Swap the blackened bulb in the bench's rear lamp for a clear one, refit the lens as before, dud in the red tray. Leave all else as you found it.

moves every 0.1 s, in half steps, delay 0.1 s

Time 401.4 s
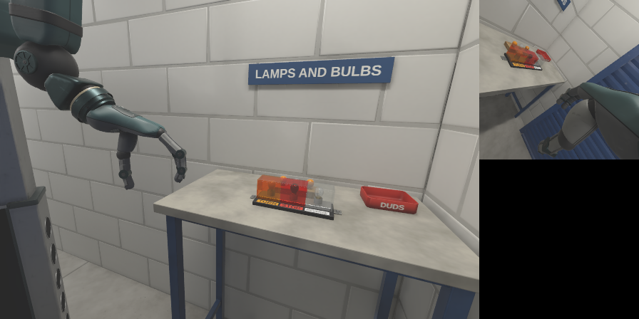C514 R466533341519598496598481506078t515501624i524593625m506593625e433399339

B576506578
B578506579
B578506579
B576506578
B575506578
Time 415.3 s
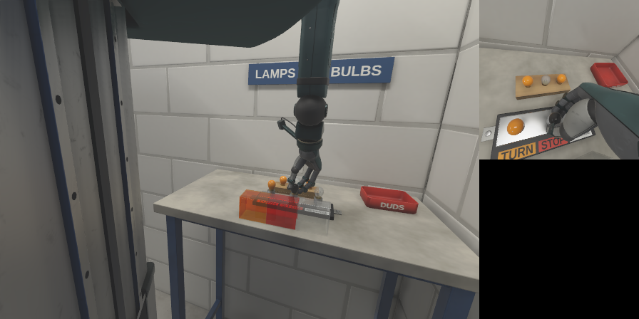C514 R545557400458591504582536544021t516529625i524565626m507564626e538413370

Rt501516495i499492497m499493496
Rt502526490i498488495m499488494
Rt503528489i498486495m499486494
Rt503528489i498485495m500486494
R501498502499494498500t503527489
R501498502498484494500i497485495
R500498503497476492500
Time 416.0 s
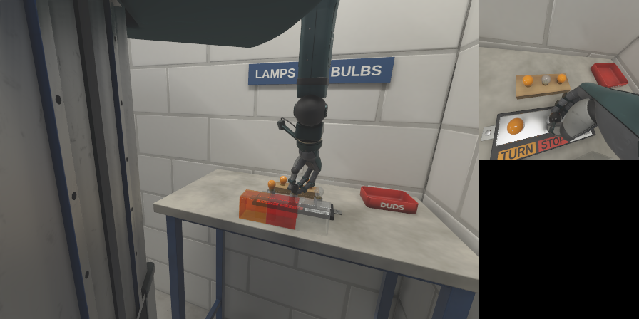C514 R545558400458591503582536545017t516531624i525563625m507563625e538413370

R498498504495470491500
R498498504494466489500
R497498505494464489500
R497498505494462489500
R497498505494462489500
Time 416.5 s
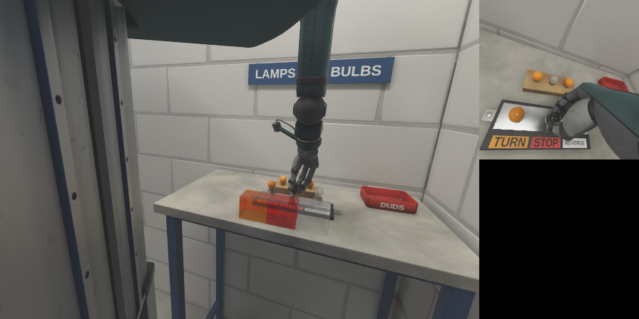C514 R545558400467594489569532565017t519531624i524564625m507562625e537413370

R497498505494464489500t498528489
R497498505494464489500
R495498504494464489500
R495498504497466490500
R497500502497474492500
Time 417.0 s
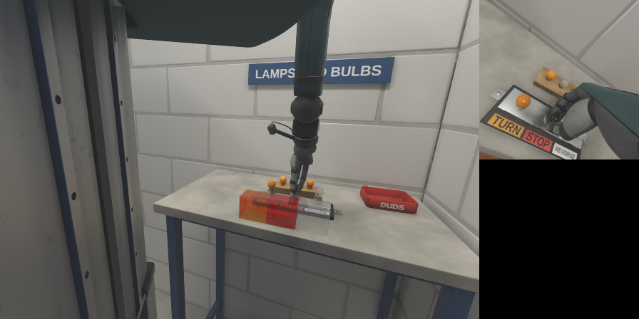C514 R545557400482595475548530582017t517531624i524564625m507562625e536412371

R500500503498482494500
hold
hold
R501500502500500500500
hold
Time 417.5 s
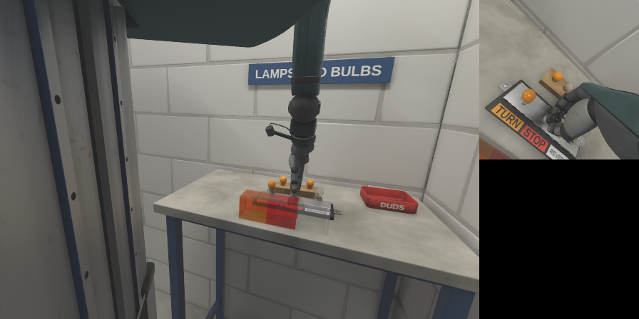C514 R545557400490596472537530588017t514531624i524563625m507563626e535412371

R501500502500498500500t503526490i498487496m499487494
R501500502499492498500t503522492i499489497m499489495
R498498501499484496500t503520493i499491497m499490496
R497498502497476492500t503518494i498492498m499491496
R497498502495470491500t503517494m500492496
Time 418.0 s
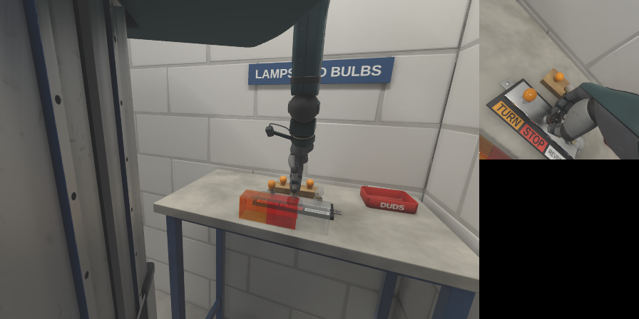C514 R545557401494595471532530590017t514531624i524563625m506563626e534412372

R495498504495466491500t503516495i498493498
R494498502496464488500i499493498m500493497
R496498501496464488500t503515495
R497500500496464488500
R496500501494464489500t503515496i499494498
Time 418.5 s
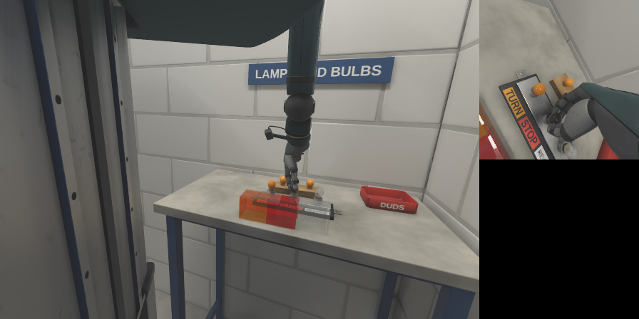C514 R544557401512594468507532595018t514530624i524563625m506563626e532412373

R496500501494464489500
R497500500496466488500t503513497m500494498
R496494498497468490500t503515496
R498476497498476491500
R500452497501488494500t503513496
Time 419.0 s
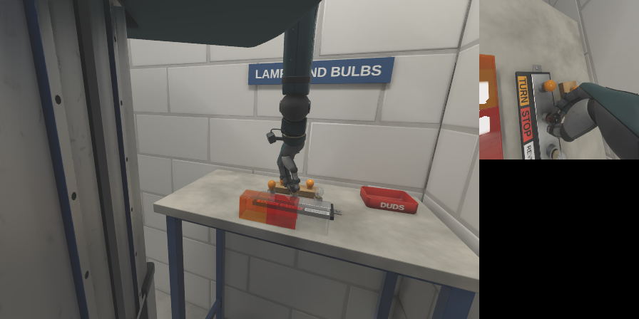C514 R544557401531590471480536591018t515530624i524563625m506563626e530412373

R508430497511498494500t502511497i499494499m500495498
R520424497519504492500t501509498m500496498
R553446499523512490500
R587476500523520490500t501511497m500495498
R608498504524524488500t501513496i499493498m500495498
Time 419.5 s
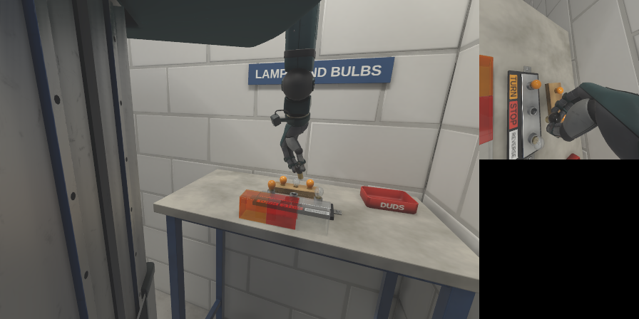C514 R549541401538591482481527594018t516530625i524564626m506562625e531398368

R613506504523522487500t501512497i499494498m500496498
R611508501522522485500t501512497i498493498m500495498
R611506501522522485500t501513496i498492498
R612508503522520485500
R613508504520518484500
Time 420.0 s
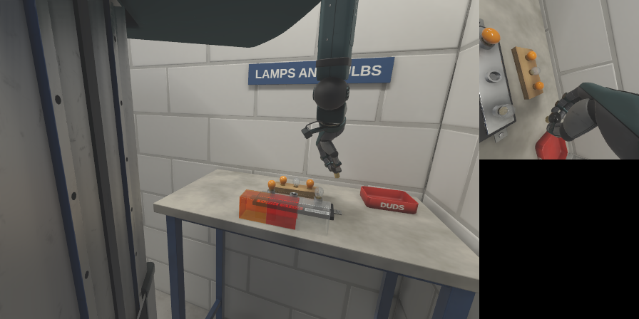C514 R577542403545589492502508600018t516531624i524564626m507562625e546405363

R612508503520518484500i499492497
R609508502520516484500
R605508503519514482500
R599508503518514483500
R579506503514510486500
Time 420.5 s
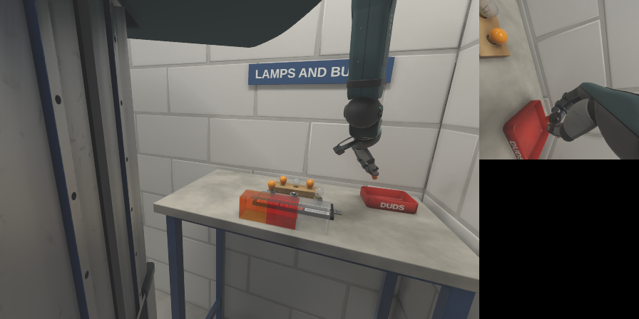C514 R607544405556583500518488598017t516531624i524564625m507562625e557417357

R554504503510506490500
R527502502
Rt501509498i498494499m500496499
hold
hold
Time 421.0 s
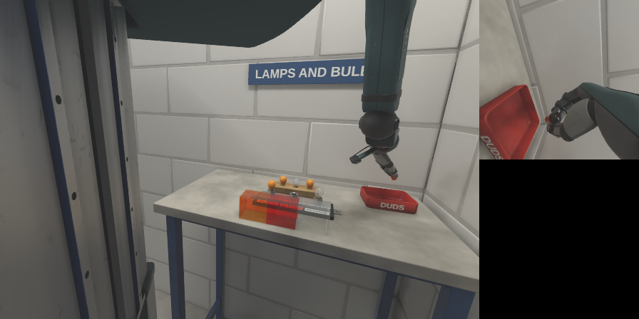C514 R619545406562578502522480595018t516531624i524564625m507562625e561424355

R500522500
R500544500
R497564500
R498572501
R497566500
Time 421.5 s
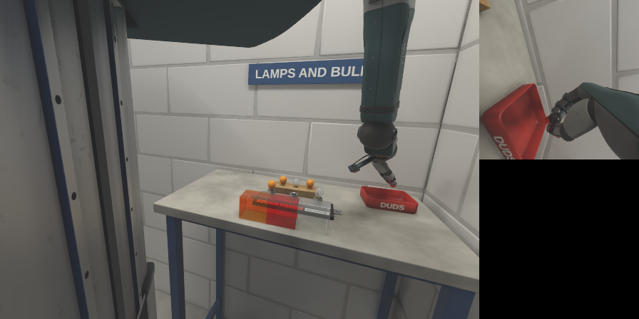C514 R619553406562578502522480596018t516530624i523564626m507562626e561432355

R499548498t502511497i499493498m500496498
R499526498t502510497
R498508501
hold
Rt500510498i499494498m500497499
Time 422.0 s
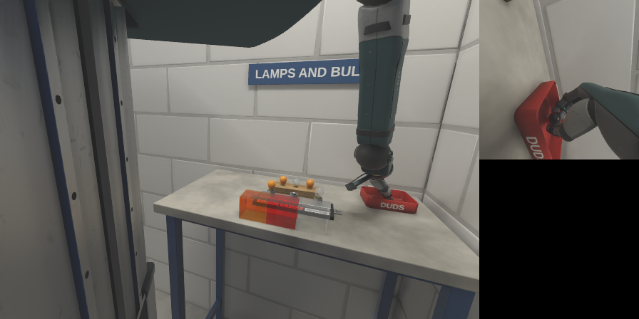C514 R619563406562578502522480596018t516530624i524564626m507562625e560443354

Rt500507498i499495498m500498499
Rt500503500i500498500m500499500
R500498500t500499500i500501500m500501500
Rt500497500i500503500m500503500
R502494499501500502500t500495500i500505500m500505500
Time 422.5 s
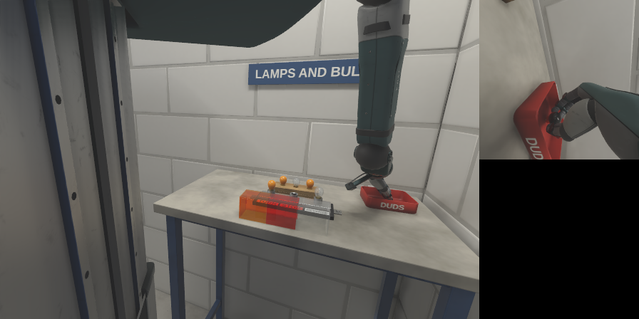C514 R619563406562578502522480596020t516529625i524565626m507563625e560443354

R502476499500502503500t500489500i500510500m500511500
R500452500497500505500t500492500i500508500m500509500
R496426501492500509500t499496500i500504500
R488410504490500513500
R459424512487494516500
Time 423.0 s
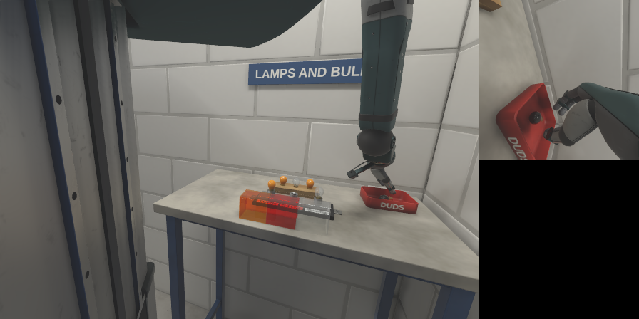C514 R619554406559581500523483596040t516520625i524574626m507574625e561432355

R425450521483490521500
R404478528481486521500
R397492531482484519500
R395498532482484519500
R395496532481484518500
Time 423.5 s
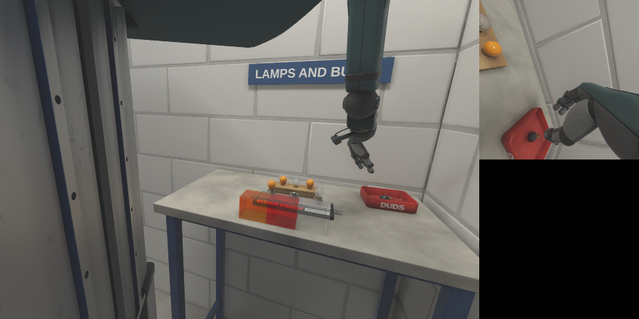C514 R599543411546588493515500599040t515520625i524574626m507574625e553413360

R393498532480482516500
R391498533480482516500
R391498533480482516500
R392498535478482515500
R398506533479482512500
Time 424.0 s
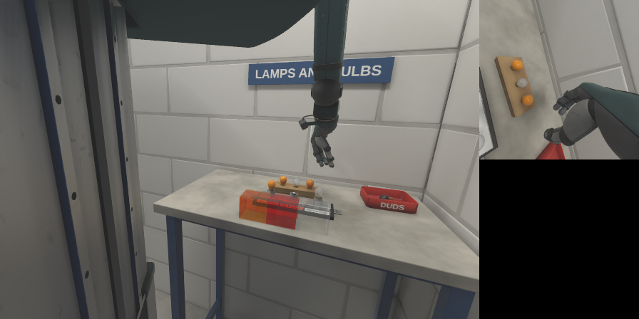C514 R571542419535592483497519598040t515520625i524574626m507574625e539407367

R408516530480484511500
R438528519488490507500
R468534511495494504500
R488524504498498501500
hold
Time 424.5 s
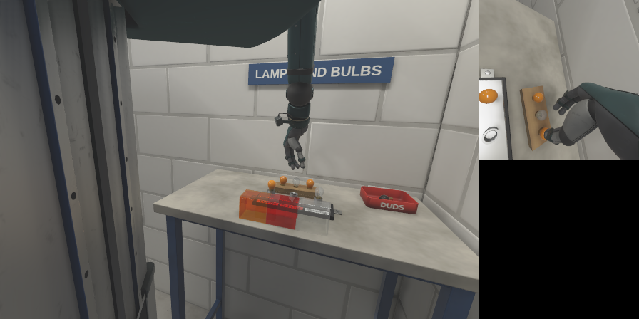C514 R552547424530592474484532593040t515520625i524574626m507574625e530411373

hold
hold
R500500500
hold
hold
R500514500
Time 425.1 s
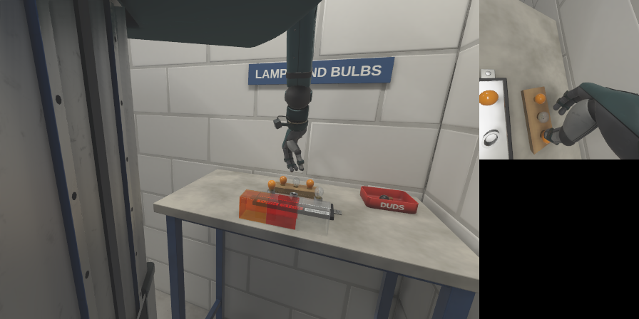C514 R552549424530592474483532593040t515520625i524574626m507574625e529412374

R502530499
R500538497
R500538500
R500534500
R499528498
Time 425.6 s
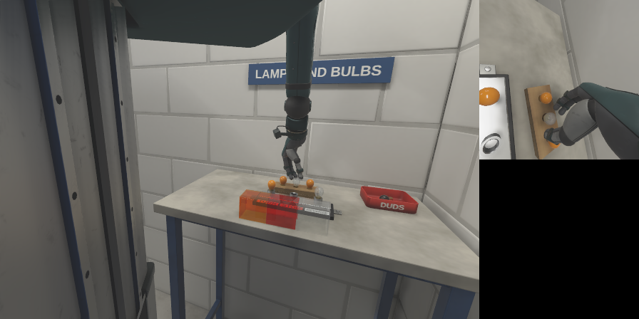C514 R552557424530592474484532593040t515520625i524574626m507574625e530419375

R499516498
hold
hold
hold
R500502500t500508500i500493500m500495500
R500504500
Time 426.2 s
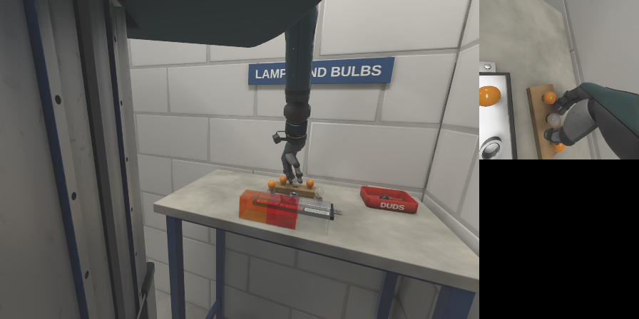C514 R552559424530592474483532593039t515520625i524574626m507574625e530422375

Rt500507500i500493500m500495500
Rt500506500i500493500m500495500
Rt500505500i500493500m500495500
Rt500505500i500493500m500495500
Rt500501499i500498499m500495500
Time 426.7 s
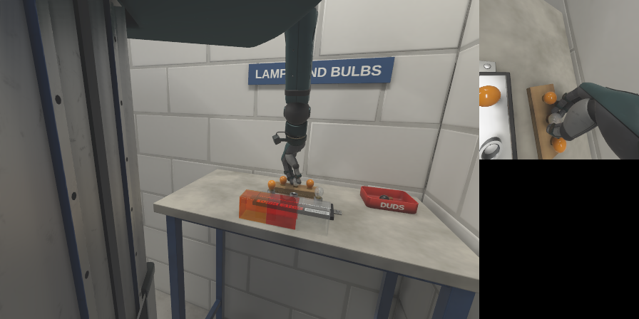C514 R552560424530592474483532593020t515529625i524563626m507566625e530423375

Rt500504499i499496499m500499500
Rt501509497i499494498m500498498
R502498499t501515496i499492498m499496498
R502484499t502517495i499491497m499494497
R500464500
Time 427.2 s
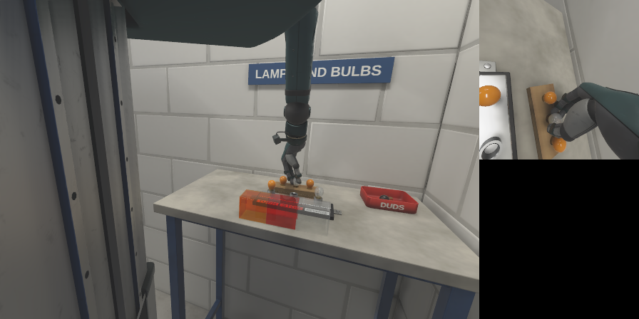C514 R552560424530592474484532593018t514530624i525562626m506564625e530423375

R499444498i498491497m500494498
R497432492
R491434469t502514497
R482448443t502512497i498492498m500496499
R475470420t502514496m500495498
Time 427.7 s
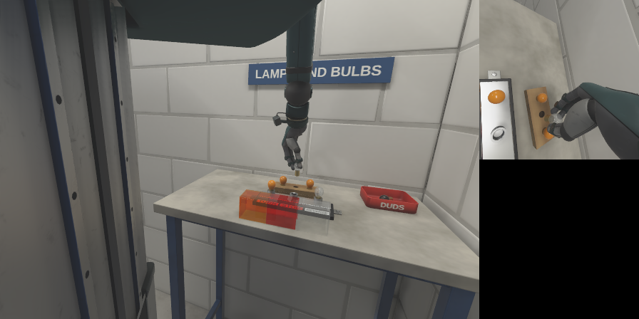C514 R551545420530592474484531593017t514531625i524561626m506564625e529409373

R471492413t503515495i498491497m500494498
R474520423498502501500
R481540441
R491544466
R498538488
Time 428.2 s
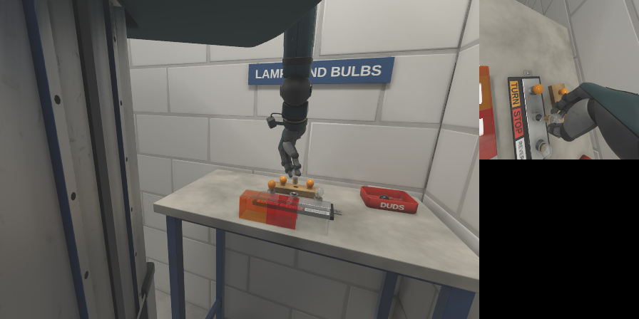C514 R544548401530592474484532593017t515531624i524561626m507564625e529402371

R500522497
R500508500
hold
hold
hold
R500502500501506502500
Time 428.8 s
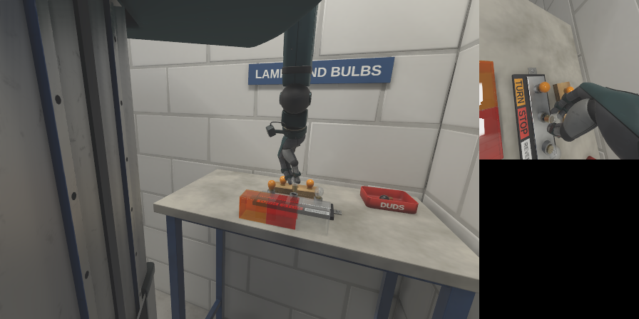C514 R544552401530592474484532593017t515531624i524561626m507564625e530407372

R500502500502512503500
R500504500504514505500
R500504500505514503500
R500508500504510502500
R500512500501506502500
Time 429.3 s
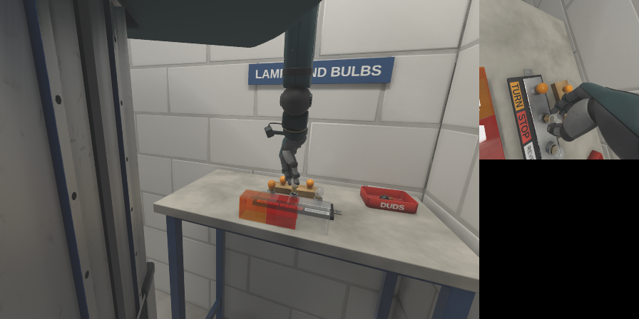C514 R544553401524593474493529596017t515531624i524561626m507564625e530408372

R500512500500500500500
R500510500499494498500
R499508498498486494500
R499510498497480492500
R497510500497478492500
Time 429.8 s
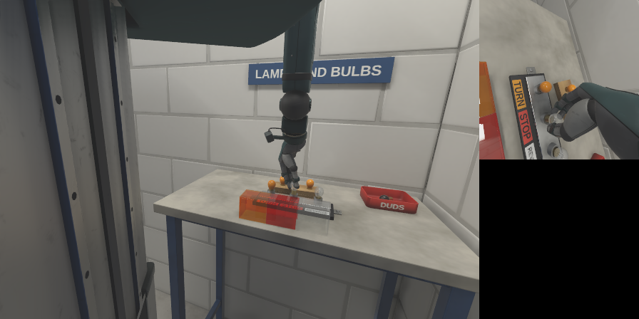C514 R544556401527593474488530595017t515531624i524561626m507564625e531410373

R497512500497478492500
R499510498497480492500
R499508498498484494500
hold
hold
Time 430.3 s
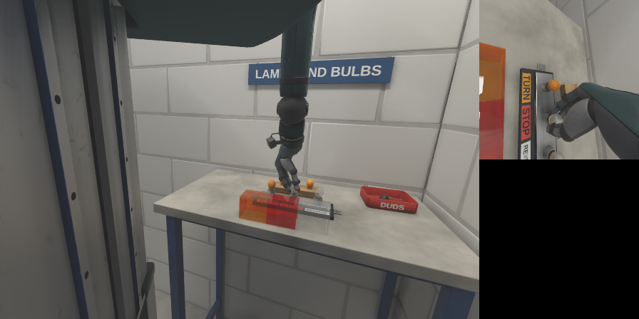C514 R544558401537590477475533591017t515529625i524560625m506562625e530413374

R502502499501506502500
R502502499501512504500
R503502500503520508500
R503502500505526509500
R503502500504530512500
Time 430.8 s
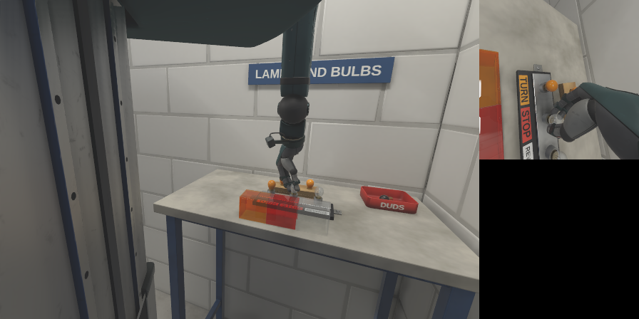C514 R544558401532592476483531594017t514529624i524560625m506562625e530413374

R504502499504532512500
R504502499504532512500
R503502500505528509500
R503502500503522508500
R502502499502516506500
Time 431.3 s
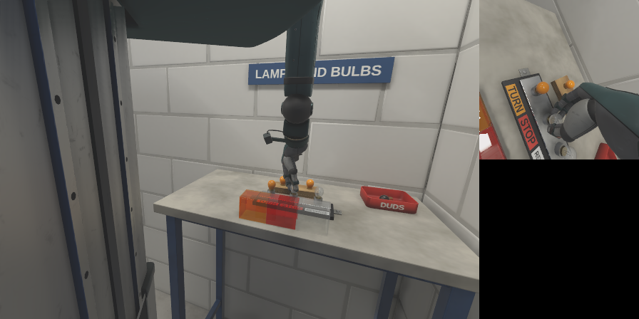C514 R544558401516595473504527596017t514530624i524560625m506563625e532413373

hold
R500502500501504502500
hold
hold
R500502500501508504500t505524492i498489496m499492496
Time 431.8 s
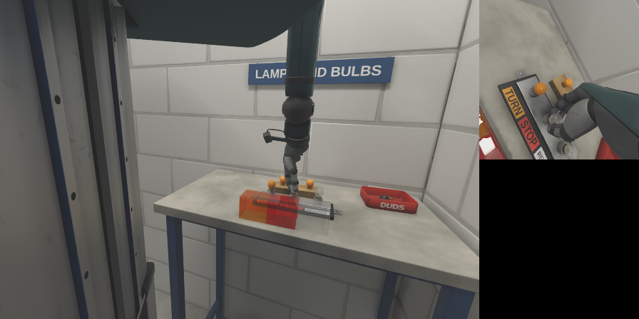C514 R544558401513595473509526596017t514530624i524560626m506563625e532413373

R502502499502516506500t506532487i497484494m499487494
R503502500503524510500t506533487
R503502500503532513500
R504502502503536513500
R504502502503536513500
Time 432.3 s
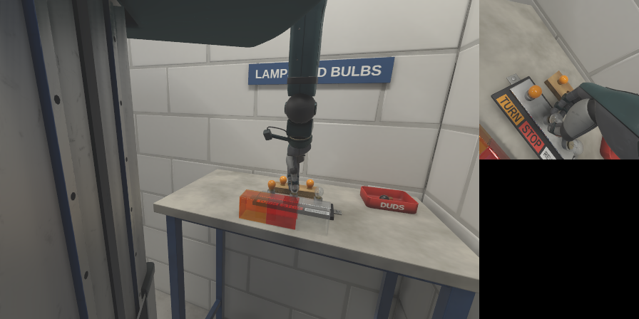C514 R544558401500596473525526593015t514532624i524560626m506563624e533413372

R503502500503538513500
R504502499504538515500
R504502499504538512500
R503502500504538512500
R503502500503538513500
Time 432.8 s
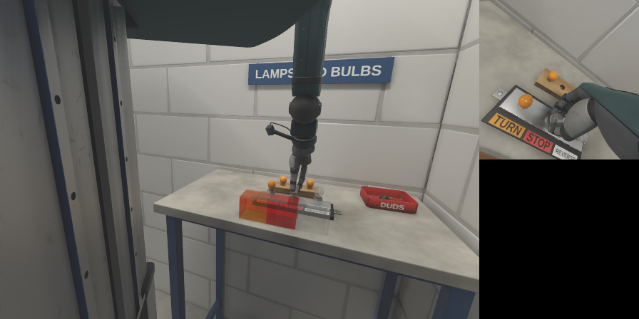C514 R545558401481596478551528581015t513532624i524560626m506563624e535413371

R504502499503538513500
R503502498503538513500
R503502498504538512500
R503502498504538512500
R503502498503540513500t509532486i496483493
